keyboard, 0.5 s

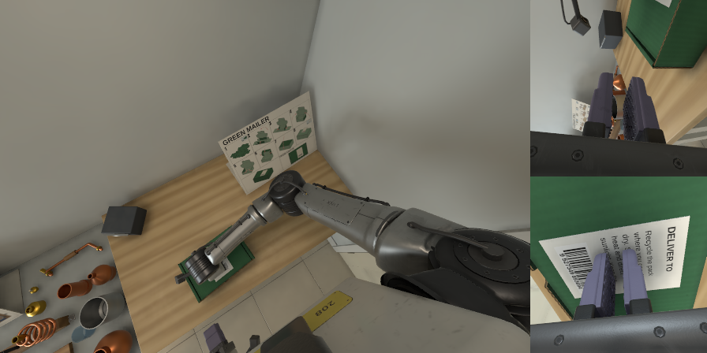R -181 784 -33, -2 100 2, -60 -2 80, 12. L -157 709 -222, -58 26 77, 15 97 -20, 14. Base. Head -31 69. Camera 1655, 0 93 36, 100 0 0

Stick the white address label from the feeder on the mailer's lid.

R> d14 r15 s18 L> a1 r1
